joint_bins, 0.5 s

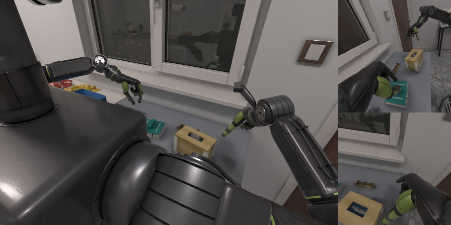R joints 32 60 -17 120 62 -73 60, 486 -257 185, 11 48 -87, 98 -21 0, 72, tips 15 -13 123, 15 106 124, 6 43 74, -10 40 66, -21 39 60. L joints 77 61 -73 101 120 -55 -17, 465 159 199, -18 -38 -91, -60 77 -21, 4, tips 15 -33 125, 15 -60 126, 7 -44 74, -10 -40 66, -21 -39 59. Torso joints 349. Base. Camera -67 -248 541, 78 35 -52, 43 -90 3

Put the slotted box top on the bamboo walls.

done
